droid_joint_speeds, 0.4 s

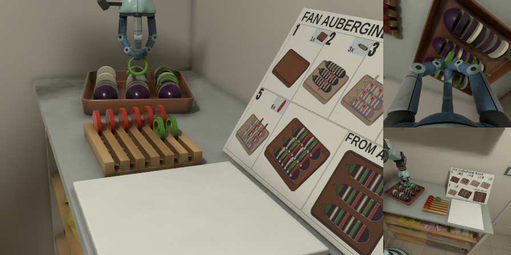R joints -19 40 76 -10 62 -52, 547 166 125, -4 -13 -99, 23 96 -13, 5, tips 0 -13 146, 6 6 145, -7 6 144. Torso joints 289. Base. Camera 246 -970 346, 34 88 -33, 93 -36 2

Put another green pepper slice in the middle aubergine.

[-0.01, 0.02, -0.01, -0.01, -0.01, 0.00, 1.00, 0.000, 0.000, 0.000, 0.000, 0.000, 0.000, 0.000, 0.000, 0.000, 0.000, 0.000, 0.000, 0.000]
